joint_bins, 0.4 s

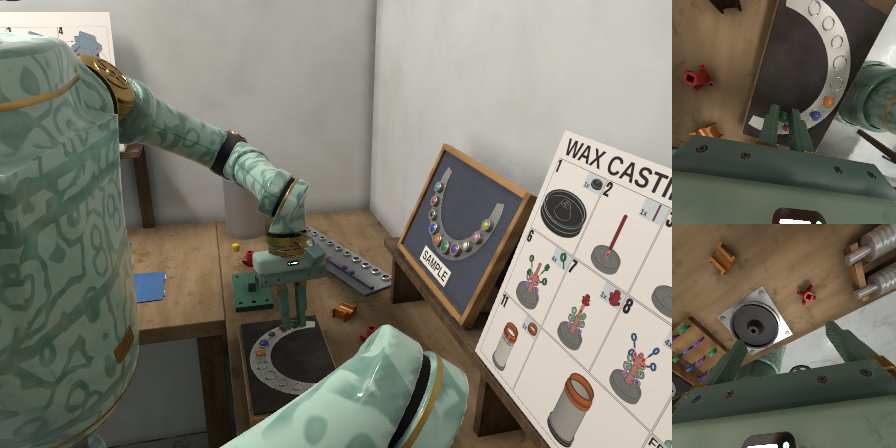R joints 61 59 -58 103 112 -116 81, 456 -342 962, 0 0 -100, -8 -100 0, 110. L joints 49 50 -67 125 90 -100 28, 361 173 892, 6 -17 -98, -94 -34 0, 15. Torso joints 367. Base. Camera 417 -594 1394, 2 92 -39, 100 -1 1

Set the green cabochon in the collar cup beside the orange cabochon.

129 128 128 128 129 127 129 255 129 91 109 137 121 102 162 30 127 128 128 128
